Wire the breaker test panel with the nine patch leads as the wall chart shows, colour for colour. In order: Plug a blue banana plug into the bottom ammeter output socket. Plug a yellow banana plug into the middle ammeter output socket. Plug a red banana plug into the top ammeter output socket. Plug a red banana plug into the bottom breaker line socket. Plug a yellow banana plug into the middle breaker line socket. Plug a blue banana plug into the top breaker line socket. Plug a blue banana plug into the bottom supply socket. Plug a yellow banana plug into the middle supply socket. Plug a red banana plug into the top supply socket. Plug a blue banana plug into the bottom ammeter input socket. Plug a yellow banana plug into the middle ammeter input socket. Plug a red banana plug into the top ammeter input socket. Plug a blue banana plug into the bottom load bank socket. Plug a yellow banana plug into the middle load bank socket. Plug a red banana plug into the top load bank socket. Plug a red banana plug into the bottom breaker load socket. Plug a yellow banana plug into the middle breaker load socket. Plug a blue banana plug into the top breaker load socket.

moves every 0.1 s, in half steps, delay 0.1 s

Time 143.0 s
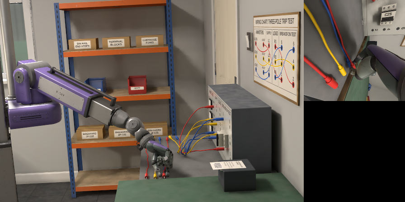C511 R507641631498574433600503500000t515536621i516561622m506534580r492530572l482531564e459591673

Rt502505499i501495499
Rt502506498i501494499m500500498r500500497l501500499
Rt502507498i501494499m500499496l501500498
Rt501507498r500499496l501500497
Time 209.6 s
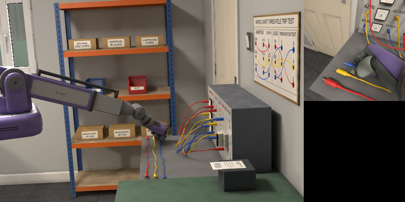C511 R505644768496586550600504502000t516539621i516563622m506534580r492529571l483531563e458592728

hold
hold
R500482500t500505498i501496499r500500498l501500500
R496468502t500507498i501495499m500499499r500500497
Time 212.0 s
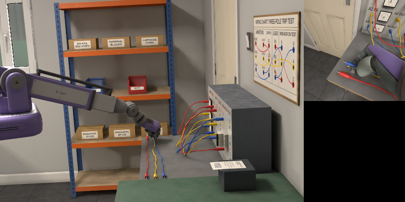C511 R496641774496586550600504502000t516540622i516563622m506534579r492530573l483531565e451590732

R499488494500506500500m500499496r500499496l501500497
R500472488502512501500m500499496r500500496
R505452474502520501500l501500499
R508440455502528501500
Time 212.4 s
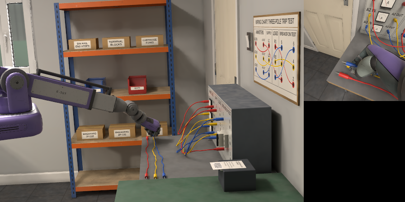C511 R497638772498586551600504496000t516540622i516563622m507533575r492529568l483531560e449585731

R512438434501536503500r500500497
R520446412502542504500t501509496i501492498m500500499l501500499
R523452400502544504500t501511496i501490498m500500498r500500496
R526452392502544504500t501512495i501488497m500500497l500500499
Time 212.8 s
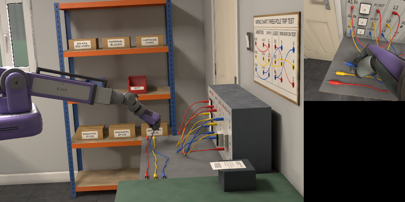C511 R500626757510585551595507471000t516540621i516564622m507533574r492529567l483531559e447575724

R524454394501544503500t502513495i502486497l500500499
R524454394501544503500t501514494i502485496r499500497
R526456392502546504500m500499499
R527458393502546504500l501500500
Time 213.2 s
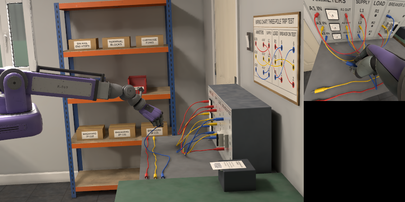C511 R506616736523585548582510443000t516541622i516563622m507533571r492529564l483531557e448567714

R532464394501548506500
R540472399499550504500
R552488407499552504500
R563504415502552504500
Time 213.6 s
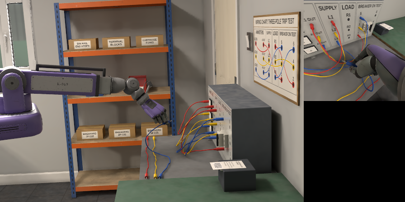C511 R514610715535585539557514419000t516541621i516563622m507532571r492529564l483531557e456562707

R572526430502550504500
R582544441499548504500
R587558455499548504500
R590562461502546504500
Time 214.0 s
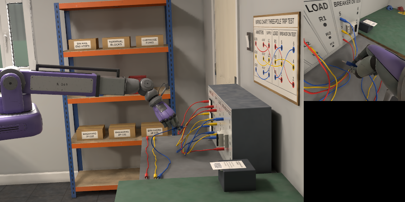C511 R529616701543586527526516405000t516541621i516563622m507532571r492529564l483531557e476568707

R586560471502538504500
R584552479501528503500
R571540487499516502500
R550526493500508500500
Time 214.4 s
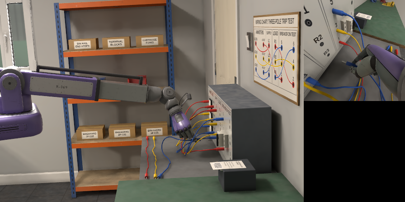C511 R548628695547587517502518402000t516541622i516563622m507532571r492529564l483531557e498577708

R529512495
R514504497t502512495i502488497m500500499
R503500499t501508497i501493499
Rt501506498i501495499m500500501r500501499l501500501
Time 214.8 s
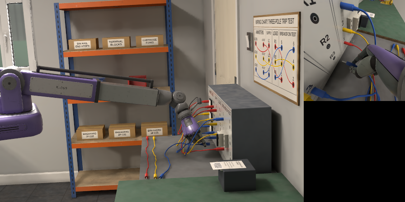C511 R554631694547587516500518402000t516541622i516563622m507532570r492529564l483531557e503579708

Ri501494499m500500502r500501500l501500502
Rm500500503l501500503
Rr500500501
hold
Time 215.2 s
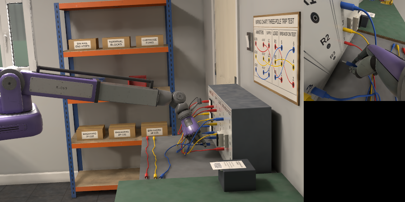C511 R554631694547587516500518402000t516540622i516564622m507532572r492529565l483531558e503579708

R506496499
R521496497499498502500
R531496497
R533496498
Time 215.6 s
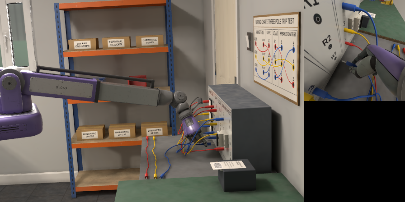C511 R556631694546587515500517401000t516540622i516564622m507532573r492529566l483531559e507579708

R527496499502498501500
R520498499
R511498498
hold
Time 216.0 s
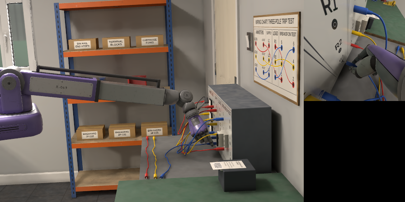C511 R562631694545588516501518402000t516540622i516564622m507532573r492529566l483531559e511579708

hold
hold
R504498501t501509496i501492498m500501501l501500502
R509498504t502514494i502488497r499500498l501500501
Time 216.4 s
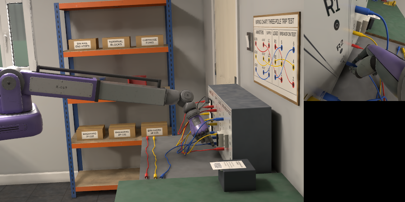C511 R562631694545588516501518402000t516540622i516564622m507532573r492529566l483531559e512579708

R512498503t502516493i502485496m500500499r499500497l501500500
R514498500t503518492i503481495m500499498l501500499
R514498500t505520490i504478493m500499497
R514498500t505523488i504474491l500501499
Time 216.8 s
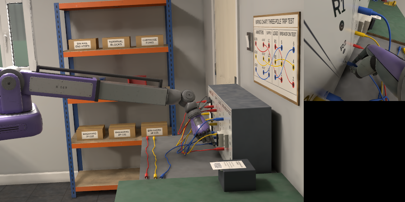C511 R564631695545588516501518402000t514542621i516564622m507533572r492529565l483530558e514579709

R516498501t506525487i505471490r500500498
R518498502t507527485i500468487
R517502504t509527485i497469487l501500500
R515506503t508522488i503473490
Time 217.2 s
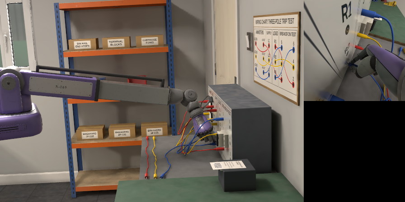C511 R567629694546588516501518402000t515546619i517561622m507533571r492529564l482531557e517578709

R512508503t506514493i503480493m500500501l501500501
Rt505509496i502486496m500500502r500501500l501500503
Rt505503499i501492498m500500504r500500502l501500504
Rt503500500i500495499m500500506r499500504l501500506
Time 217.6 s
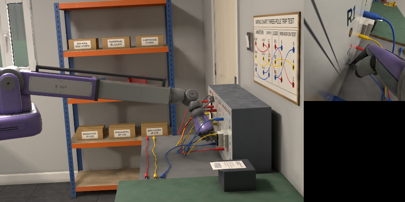C511 R567629694545588516501517402000t516547619i516561622m507533572r492529565l483531558e517578709

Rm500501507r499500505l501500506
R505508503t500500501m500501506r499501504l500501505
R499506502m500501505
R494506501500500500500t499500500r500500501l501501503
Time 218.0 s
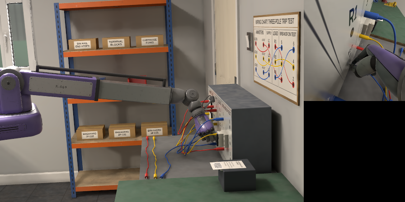C511 R568629694546588516501517402000t519546620i516562622m507534577r491530571l482531564e517578709

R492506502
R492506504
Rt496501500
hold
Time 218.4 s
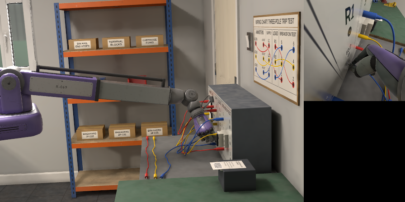C511 R567629694546587515501517401000t520545620i516561622m507534580r492530573l483531565e516578709

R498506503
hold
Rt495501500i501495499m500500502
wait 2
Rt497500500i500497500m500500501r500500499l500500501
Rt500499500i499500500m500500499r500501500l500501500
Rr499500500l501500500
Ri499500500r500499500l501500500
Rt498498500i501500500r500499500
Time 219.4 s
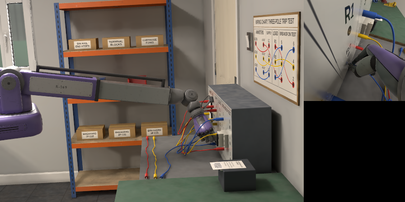C511 R567630694546587516501517401000t522545620i515564622m507534579r491530574l483531565e516578709

Rt498497501i500501500m500500501
Rt498492501i500504500l500500501
Rt495483501i499506500m500501504r500501502l500501502
Rt494483501i499506500l500500504
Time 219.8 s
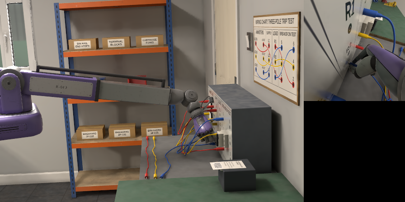C511 R567631695546588516501517401000t519536621i515568623m507534581r492530574l482531566e516579709

Rt496491501i499502500m500501503r500501503l500500504
Ri500499500m500501503l500501502
Ri500497500m499501503l500501502
Ri500497500l500501502
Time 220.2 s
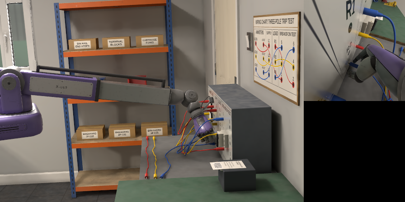C511 R567631695546588516501517402010t515527622i515570623m507535585r492531578l482532569e516579709

Rm500501501
hold
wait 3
R497496498
hold
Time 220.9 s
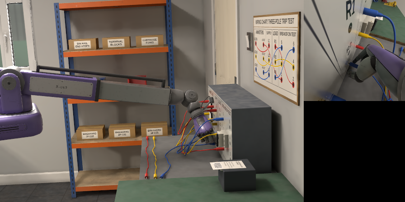C511 R567630695546588516501517402010t515527622i515568623m507536586r492531578l482532570e516579709

hold
hold
R492500497
R484502495
R481502492
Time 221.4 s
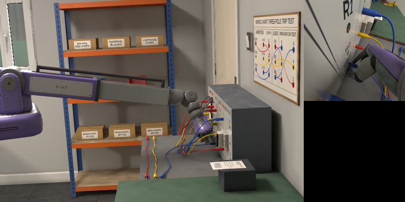C511 R565631694546588516501517402010t515527622i515568623m507536586r492531578l482532570e515579708

R484502492
hold
hold
R498498499t500501500
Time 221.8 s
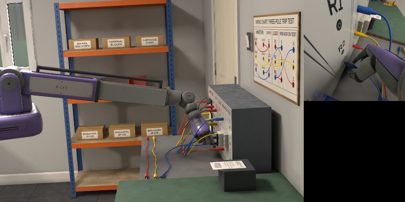C511 R564631693546588516501517402010t515527622i515568623m507536586r492531578l482532570e513579708

Rt500504500i501497500
hold
Rt499504500i500497500
Rt500504500i500496499
Rt500504500i500495499
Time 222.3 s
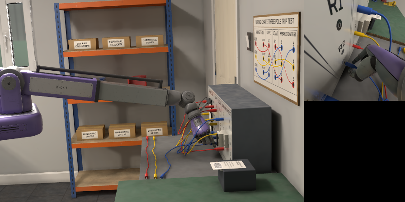C511 R564631693546588516501517402004t515532622i516564623m507536586r492531578l482532570e513579708

Rt500504500i500498500
Rt500504500i500502500
Rt500504500i500502500
Rt500498500i500498500
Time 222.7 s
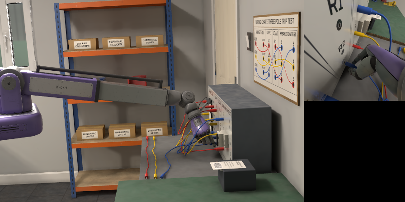C511 R564631693546588516501517402000t515536622i516563622m507536586r492531578l482532570e513579708

Ri500499500
Ri500501500
Ri500499500
Ri501496499
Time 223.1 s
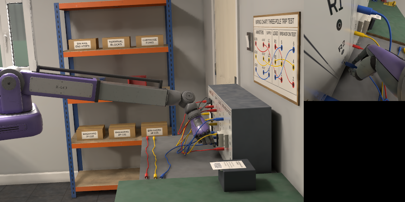C511 R564631693546588516501517402001t515533622i516562622m507536586r492531578l482532570e513579708

hold
hold
Rt501505499i500498500
Rt501511496i501492498m500498496r500499496l501499497
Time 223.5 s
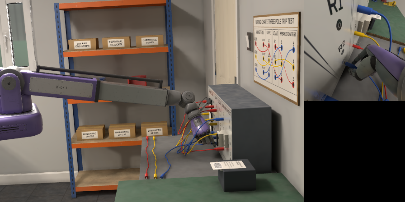C511 R564631693546588516501517402000t515534622i516560622m507536586r492531578l482532570e513579708

Rt502515494i502487496l501499496
Rt501513495m500498496r500499496l502499496
Ri502487496m500498496r500499496l502500496
Rm500498496r500499496l501500496
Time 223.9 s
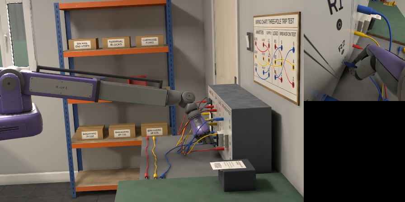C511 R564631693546588516501517402000t515536621i517559622m507534581r492530574l483531565e513579708

Rm500499496r500499496l501499496
Rm500499496r500499496l500499496
Rm500499496r500499496
Rm500499496r500499496l500500498
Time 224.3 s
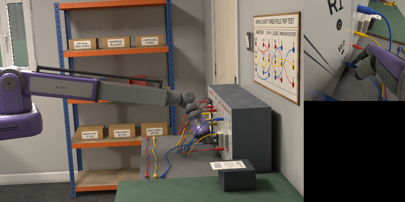C511 R564631693546588516501517402000t515536621i516559622m507532576r492529569l483530560e513579708

Rt502521491i503479492m500500496r500500496l500501499
R499496502t504528486i506471487l501501499
R501494503501500498500i502470486m500500497r500500497
R505494503i499470485r500500497
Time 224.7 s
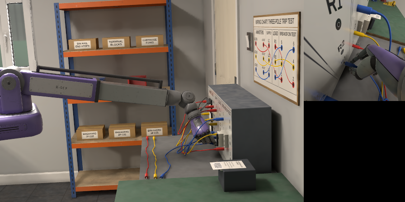C511 R564631693546587516501518402000t514538621i518559622m507532572r492528566l484531558e513579708

R506496502t506527485i504470486m500500498
R509496501
R513496502l500500499
R518498502
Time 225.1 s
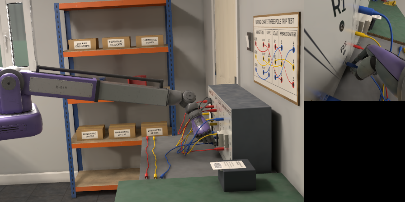C511 R565631694546588516500518402000t511539620i516560622m507532570r492528565l483531557e514579708

R521498502t510526487i506469486
R523498501
R518496502
R515496503t508527486i506469487l501500501
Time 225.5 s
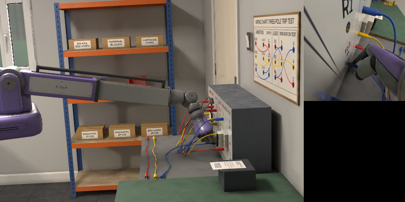C511 R567631694546588516500518402000t511539620i516560622m507532570r492528564l483531556e517579708

R511496502
hold
hold
R504496501
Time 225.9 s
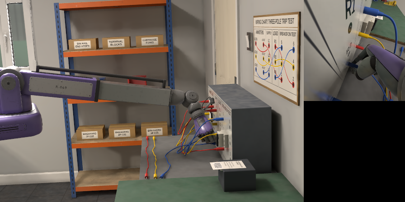C511 R567631694546588516500518402000t510539620i516560622m507532570r492528564l483531556e517579708

R498496499
R496496499
R493496500
hold
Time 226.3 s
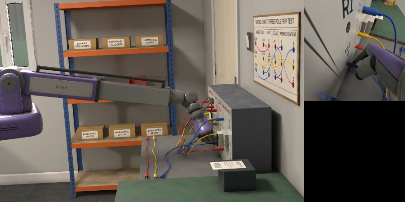C511 R567631694546587516501518402000t512539620i516559622m507532570r492528564l483531556e516579708

hold
R497494501
R498494499
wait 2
Rt503515494i502484495
Rt500501500i500501500r500500501l500500501
Rt500499500r500500501l500501500
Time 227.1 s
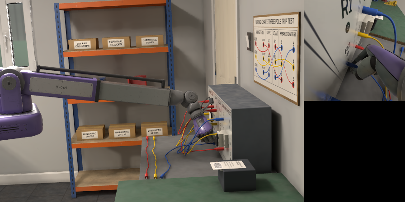C511 R567631694546587516501518402000t512538621i516561622m507532570r492528565l483531556e516579708

Rr500500499l500500499
Rt501499499i500499500r500500499l500500499
Ri500499500
Rt500495500i499503501m500500501r500500501l500500501
Rt501492501i499507501m500500503r499501505l500500508
